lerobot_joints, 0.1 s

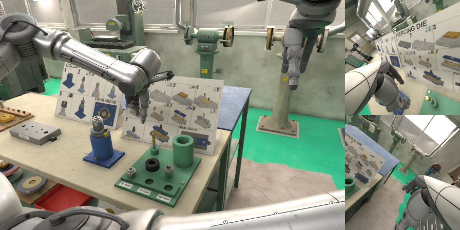R joints 81 92 -35 86 -88 96 -163, 545 -441 1250, 0 0 -100, 100 0 0, 104, tips 9 -10 133, 25 112 135, 7 113 135, -11 113 131. L joints 117 32 -97 101 94 -98 141, 632 11 1034, -1 1 -100, -57 -82 0, 24, tips 14 -23 134, 16 -79 136, 7 -46 80, -11 -43 71. Torso joints 624. Base. Camera -2 -413 1400, 81 38 -44, 41 -91 -3
{"right_j1.pos": 80.6, "right_j2.pos": 92.2, "right_j3.pos": -34.8, "right_j4.pos": 85.8, "right_j5.pos": -88.1, "right_j6.pos": 96.3, "right_j7.pos": -163.4, "right_grip.pos": 100, "right_thumb_x.pos": 8.8, "right_thumb_y.pos": -10.0, "right_thumb_z.pos": 133.1, "right_index_x.pos": 24.9, "right_index_y.pos": 112.3, "right_index_z.pos": 134.9, "right_middle_x.pos": 6.5, "right_middle_y.pos": 112.7, "right_middle_z.pos": 135.3, "right_ring_x.pos": -11.4, "right_ring_y.pos": 113.1, "right_ring_z.pos": 131.3, "left_j1.pos": 116.8, "left_j2.pos": 31.6, "left_j3.pos": -96.7, "left_j4.pos": 100.6, "left_j5.pos": 93.9, "left_j6.pos": -97.7, "left_j7.pos": 141.3, "left_grip.pos": 23, "left_thumb_x.pos": 14.0, "left_thumb_y.pos": -22.8, "left_thumb_z.pos": 133.9, "left_index_x.pos": 16.4, "left_index_y.pos": -79.0, "left_index_z.pos": 135.6, "left_middle_x.pos": 6.6, "left_middle_y.pos": -46.5, "left_middle_z.pos": 80.1, "left_ring_x.pos": -10.7, "left_ring_y.pos": -43.4, "left_ring_z.pos": 71.2, "t1.pos": 624.3, "forward.pos": 0.0, "left.pos": 0.0, "turn_left.pos": 0.0}

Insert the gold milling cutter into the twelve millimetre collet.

{"right_j1.pos": 80.6, "right_j2.pos": 92.2, "right_j3.pos": -34.8, "right_j4.pos": 85.9, "right_j5.pos": -88.0, "right_j6.pos": 96.2, "right_j7.pos": -163.3, "right_grip.pos": 100, "right_thumb_x.pos": 8.8, "right_thumb_y.pos": -9.9, "right_thumb_z.pos": 133.1, "right_index_x.pos": 24.9, "right_index_y.pos": 112.2, "right_index_z.pos": 134.9, "right_middle_x.pos": 6.5, "right_middle_y.pos": 112.7, "right_middle_z.pos": 135.4, "right_ring_x.pos": -11.4, "right_ring_y.pos": 113.0, "right_ring_z.pos": 131.4, "left_j1.pos": 114.7, "left_j2.pos": 26.4, "left_j3.pos": -97.5, "left_j4.pos": 95.5, "left_j5.pos": 91.9, "left_j6.pos": -96.3, "left_j7.pos": 141.7, "left_grip.pos": 17, "left_thumb_x.pos": 14.7, "left_thumb_y.pos": -27.2, "left_thumb_z.pos": 133.9, "left_index_x.pos": 16.2, "left_index_y.pos": -74.6, "left_index_z.pos": 135.6, "left_middle_x.pos": 6.5, "left_middle_y.pos": -46.6, "left_middle_z.pos": 80.9, "left_ring_x.pos": -10.7, "left_ring_y.pos": -43.6, "left_ring_z.pos": 70.9, "t1.pos": 624.4, "forward.pos": 0.1, "left.pos": -0.1, "turn_left.pos": 0.0}
